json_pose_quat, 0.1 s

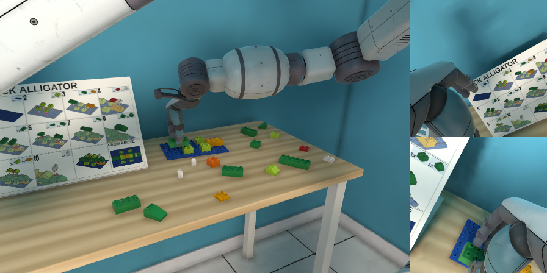R 696 29 820, 3 -1 -100, 97 -24 3, 25, tips 21 35 153, 30 81 154, 6 81 154. L 637 451 1132, 0 0 -100, -100 0 0, 119, tips 21 14 152, 30 -130 154, 6 -130 154. Base. Camera -151 461 1199, 78 -50 -37, -53 -85 1
{"right": {"position": [0.696, 0.029, 0.820], "rotation": [0.015, 0.789, 0.615, 0.008], "gripper": 0.025, "thumb": [0.021, 0.035, 0.153], "index": [0.030, 0.081, 0.154], "middle": [0.006, 0.081, 0.154]}, "left": {"position": [0.637, 0.451, 1.132], "rotation": [0.000, -0.707, 0.707, 0.000], "gripper": 0.119, "thumb": [0.021, 0.014, 0.152], "index": [0.030, -0.130, 0.154], "middle": [0.006, -0.130, 0.154]}, "base": [0.000, 0.000, 0.000]}

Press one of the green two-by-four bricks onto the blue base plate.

{"right": {"position": [0.743, 0.025, 0.817], "rotation": [0.015, 0.785, 0.620, 0.013], "gripper": 0.011, "thumb": [0.024, 0.063, 0.144], "index": [0.029, 0.061, 0.148], "middle": [0.006, 0.071, 0.150]}, "left": {"position": [0.637, 0.451, 1.133], "rotation": [0.000, -0.707, 0.707, -0.001]}}
